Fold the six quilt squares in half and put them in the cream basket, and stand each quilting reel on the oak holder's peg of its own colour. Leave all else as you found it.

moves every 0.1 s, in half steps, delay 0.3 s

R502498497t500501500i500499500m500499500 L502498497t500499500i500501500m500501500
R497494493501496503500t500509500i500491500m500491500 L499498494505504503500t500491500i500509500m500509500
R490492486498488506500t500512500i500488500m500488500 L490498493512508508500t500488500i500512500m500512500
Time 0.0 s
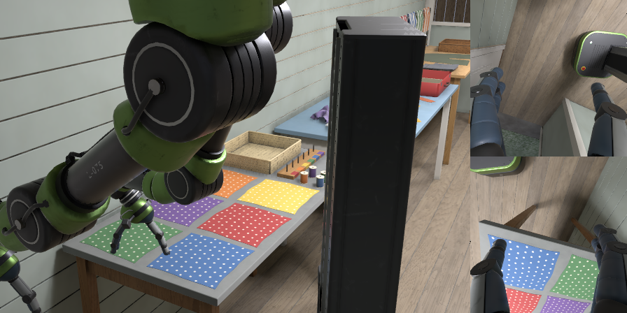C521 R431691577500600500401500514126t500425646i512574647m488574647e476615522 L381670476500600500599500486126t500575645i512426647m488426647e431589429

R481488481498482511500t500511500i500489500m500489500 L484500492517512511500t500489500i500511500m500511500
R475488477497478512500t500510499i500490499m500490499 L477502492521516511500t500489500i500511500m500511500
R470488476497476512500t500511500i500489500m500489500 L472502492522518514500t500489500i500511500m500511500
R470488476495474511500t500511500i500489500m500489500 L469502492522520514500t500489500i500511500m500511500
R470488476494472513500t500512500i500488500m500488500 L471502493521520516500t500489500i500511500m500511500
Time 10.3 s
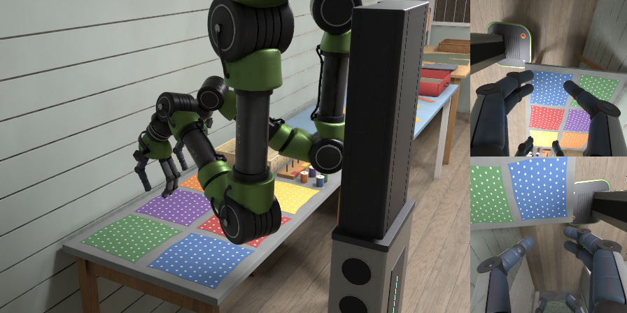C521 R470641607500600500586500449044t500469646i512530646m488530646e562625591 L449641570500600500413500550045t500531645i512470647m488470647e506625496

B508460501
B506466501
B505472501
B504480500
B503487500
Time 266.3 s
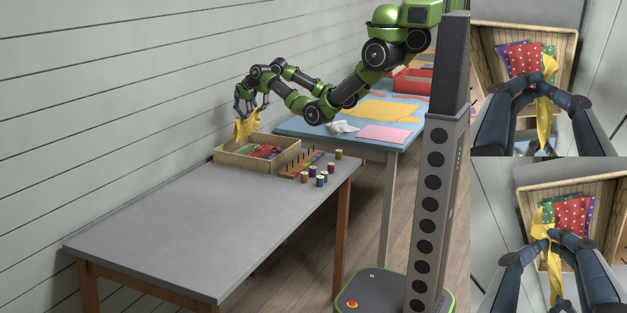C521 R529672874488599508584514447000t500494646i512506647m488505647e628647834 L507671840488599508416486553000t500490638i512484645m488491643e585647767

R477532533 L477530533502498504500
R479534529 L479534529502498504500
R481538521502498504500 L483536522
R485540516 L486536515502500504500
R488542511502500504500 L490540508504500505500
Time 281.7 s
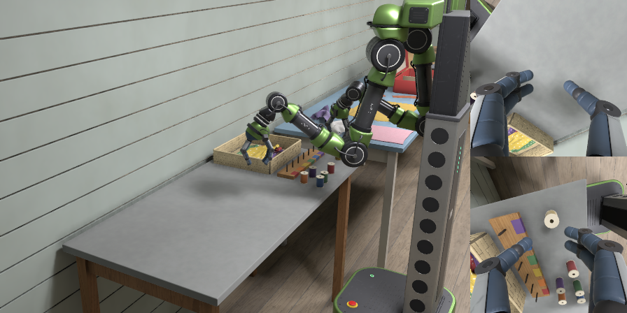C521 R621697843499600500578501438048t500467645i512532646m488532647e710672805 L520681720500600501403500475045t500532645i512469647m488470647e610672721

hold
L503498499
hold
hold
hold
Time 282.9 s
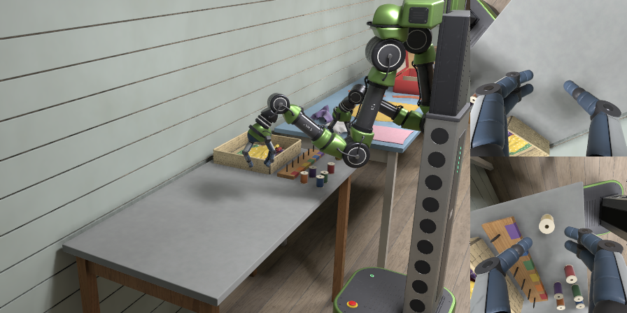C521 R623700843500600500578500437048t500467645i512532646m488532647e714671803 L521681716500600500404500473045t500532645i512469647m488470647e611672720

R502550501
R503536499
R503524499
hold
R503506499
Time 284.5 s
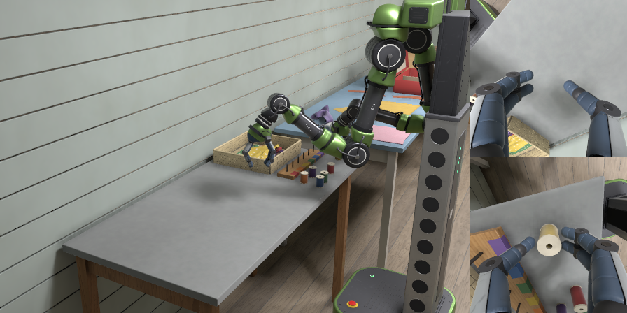C521 R622718844500600500578500437037t500472645i512526646m488526646e717670802 L521681716500600500404500473045t500532645i512469647m488470647e611672720

Rt500504500i500495500m500495500
Rt500499500i500501500m500495500
Rt500501500i500499500m500499500
Rt500505499i500496499m500497499
Rt500509497i500493498m500496498
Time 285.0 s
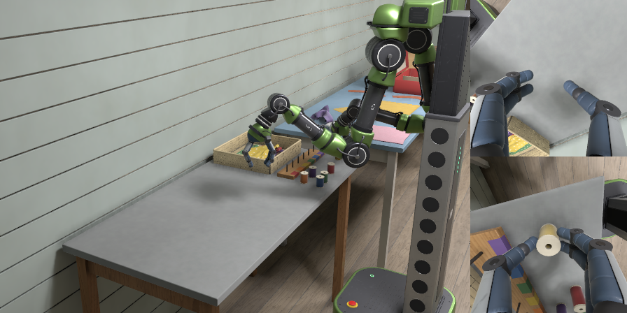C521 R622718844500600500578500437026t500476645i512520647m488519647e717670802 L521681716500600500404500473045t500532645i512469647m488470647e611672720

Rt500505499i500496499m500498499
Rt500505499i500496499m500497499
Rt500505498i500495498m500495498
Rt500507498
Ri500494498m500494498
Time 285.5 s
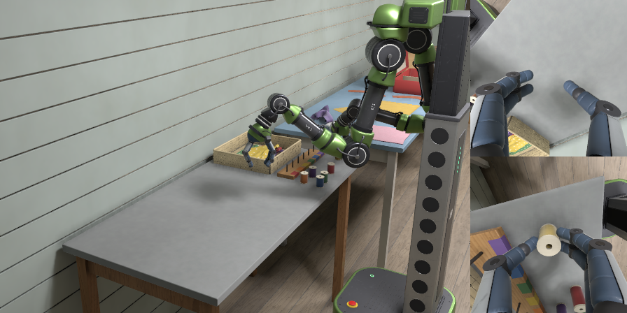C521 R622718844500600500578500437025t500477645i512520647m488519647e717670802 L521681716500600500404500473045t500532645i512469647m488470647e611672720

Rt500507498
Ri500493498
Rt500508498
R500488500m500494498
R500472500
R497448498t500508498m500493498
R488428492500498500500
R471418486t500509498i500492498
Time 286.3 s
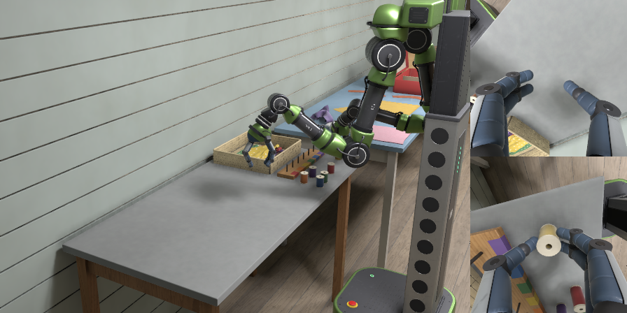C521 R622718844500600500578500437024t500478645i512520646m488519646e717670802 L521681716500600500404500473045t500532645i512469647m488470647e611672720

R454424480500496500500
R441442474498496499500t500509497
R434462469498494499500m500492498
R431476467500494500500
R429486466500494500500t500509497
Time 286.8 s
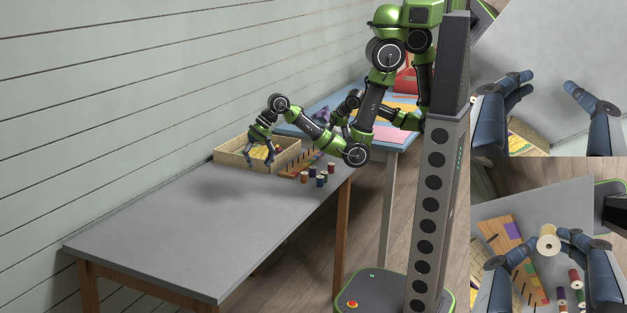C521 R618704843499600500578501438024t500478645i512519646m488519646e712672805 L521681716500600500404500473045t500532645i512469647m488470647e611672720

R425490466500494500500
R421492463500494500500
R416492460499494502500
R412492460499494502500
R408494458499494502500
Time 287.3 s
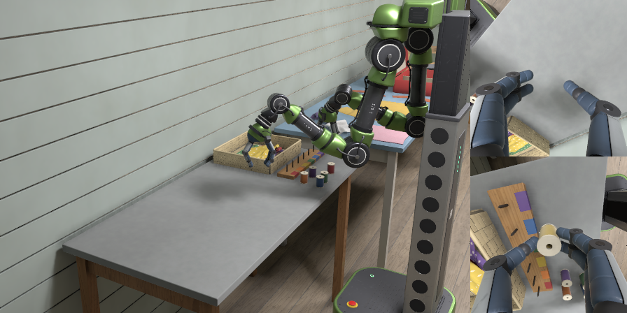C521 R605699837500600500581500441024t500478645i512520646m488519646e697674811 L521681716500600500404500473045t500532645i512469647m488470647e611672720

R404494457500494500500
R408496458500494500500
R415496462
R434498469499496502500
R452498479
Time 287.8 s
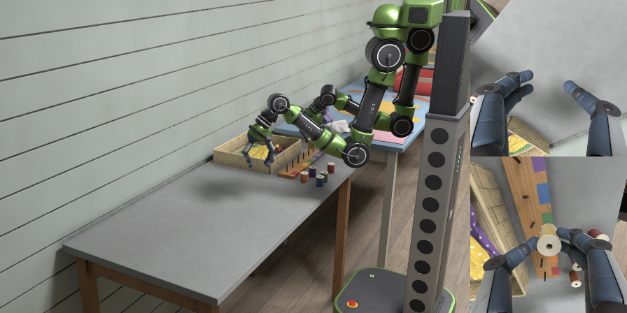C521 R585698827500600500583500445024t500478645i512520646m488519646e680674813 L521682716500600500404500473045t500532645i512469647m488470647e611672719

R473498487
hold
hold
hold
hold
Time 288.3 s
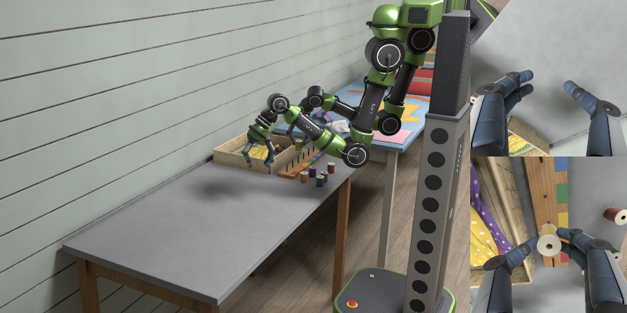C521 R572698821500600500585500447024t500478645i512520646m488519646e667672812 L521682716500600500404500473045t500532645i512469647m488470647e611672719

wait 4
R506508502
R508516503
R509526504
R508528503
R506526502
R504522500
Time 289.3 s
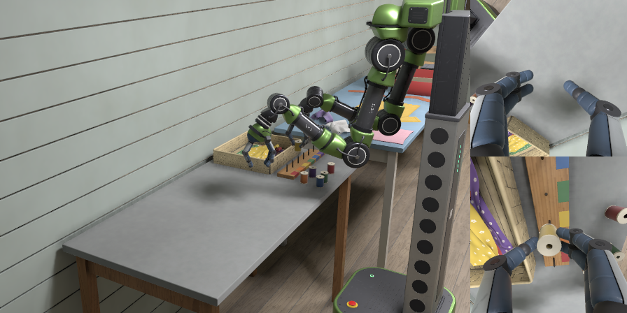C521 R571699821500600500585500447024t500478645i512520646m488519646e668672812 L521682716500600500404500473045t500532645i512469647m488470647e611672719

R503518499
R503518499
R503518499
R503518499
R502520501
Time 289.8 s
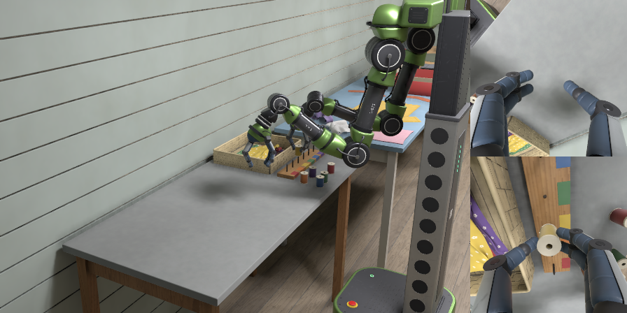C521 R572704821500600500585500447024t500478645i512520646m488519646e670672812 L521682716500600500404500473045t500532645i512469647m488470647e611672719

R502524501
R502526501
R503526499
R503520499
R503516499
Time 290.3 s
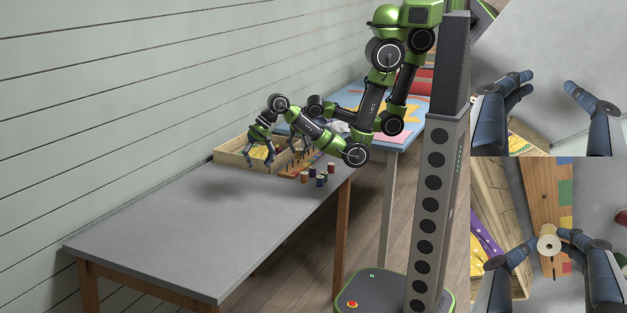C521 R572708821500600500585500447024t500478645i512520646m488519646e671673812 L521682716500600500404500473045t500532645i512469647m488470647e611672719

R502512501
hold
hold
hold
Rt500507498i500493498m500493498
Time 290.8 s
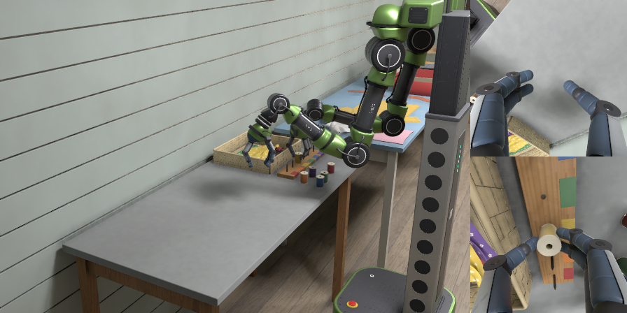C521 R572713821500600500585500447024t500478645i512520646m488519646e672673812 L521682716500600500404500473045t500532645i512469647m488470647e611672719

Rt500502499i500498499m500498499
Rt500499500i500501500m500501500
R503500499t500498500i500502500m500502500
Rt500497500i500503500m500504500
Rt500496500i500504500m500505500
Rt500491500i500509500m500510500
Rt500494500
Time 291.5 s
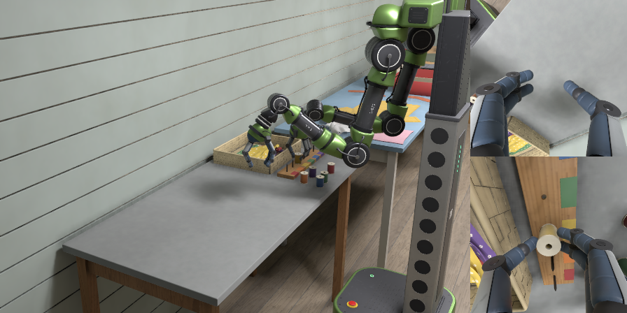C521 R572713821500600500585500447027t500476645i512521647m488520647e672673812 L521682716500600500404500473045t500532645i512469647m488470647e611672719

Ri500506500
hold
hold
Rt500500501
hold
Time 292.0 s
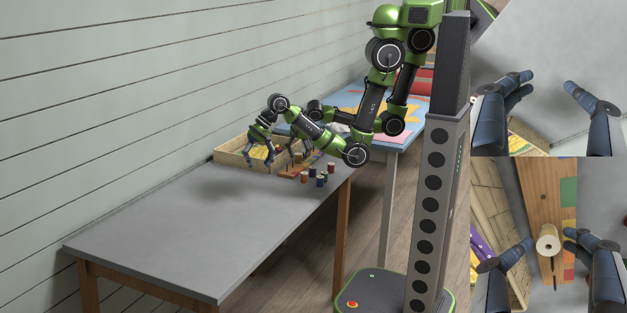C521 R572714821500600500585500447044t500468645i512530647m488530647e672673812 L521682716500600500404500473045t500532645i512469647m488470647e611672719

R503496502
hold
R502490501
R503486499
R503476499
R506468499
R513448494
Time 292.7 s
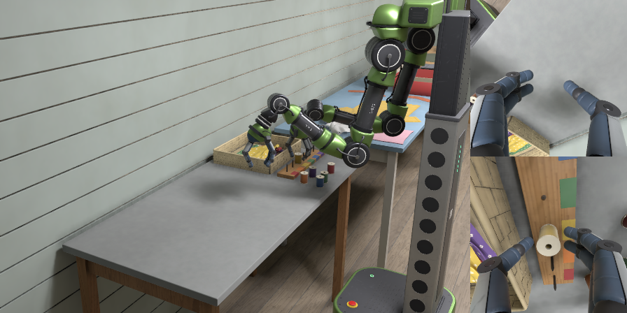C521 R572713821500600500585500447045t500468646i512531647m488531647e672673812 L521682716500600500404500473045t500532645i512469647m488470647e611672719

R525434487
R553438470
R579454456
R595474445
R599488443
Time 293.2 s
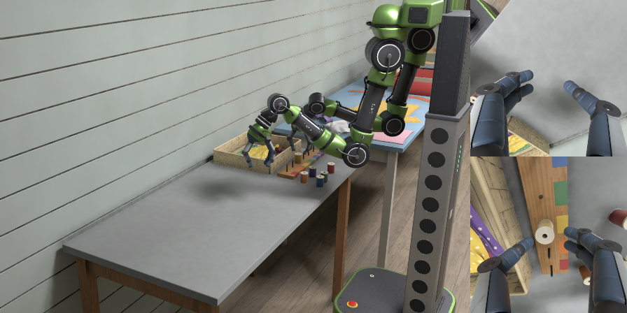C521 R574704820499600500585500447045t500468646i512531647m488531647e672673812 L521682716500600500404500473045t500532645i512469647m488470647e611672719

R598498444
R597504446
R586506451
R574508460
R554508468
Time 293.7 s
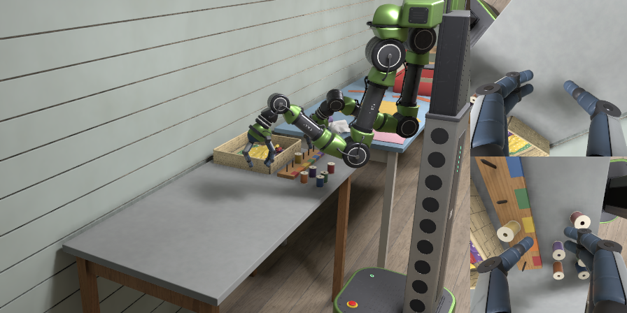C521 R593699809499600500585501447045t500468646i512531647m488531647e686675812 L521681716500600500404500473045t500532645i512469647m488470647e611672719

R537506479
R520502487
hold
hold
hold
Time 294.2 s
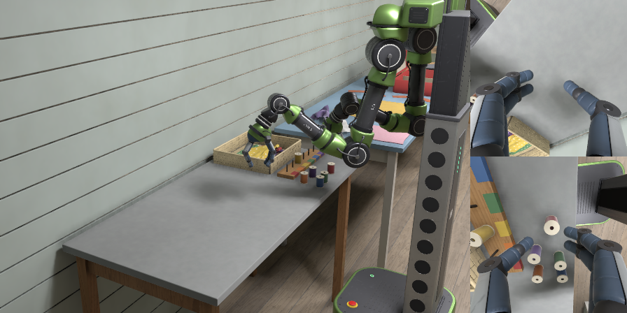C521 R605701802499600500585501447045t500468646i512531647m488531647e698674815 L521681716500600500404500473045t500532645i512469647m488470647e611672720

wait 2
R502514501
R502532501
R503556499
R503568499
R503568499
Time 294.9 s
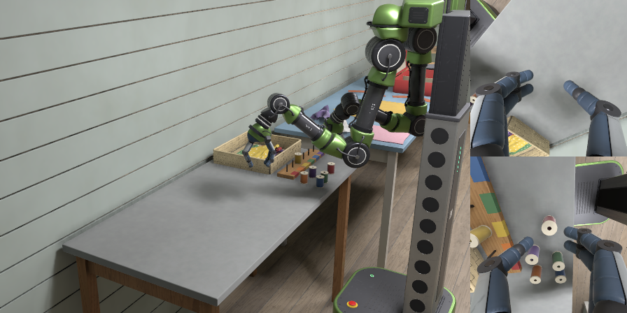C521 R606702801500600500585500447045t500468646i512531647m488531647e699674815 L521681716500600500404500473045t500532645i512469647m488470647e611672720

R503560499
R502544501
R502530501
hold
hold
